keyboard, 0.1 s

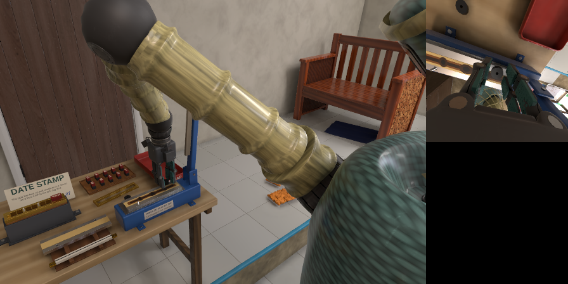R -168 596 868, 1 100 1, 76 -2 66, 32. Base. Camera 695, 0 46 89, 100 0 0

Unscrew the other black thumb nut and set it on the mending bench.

> q1 x18
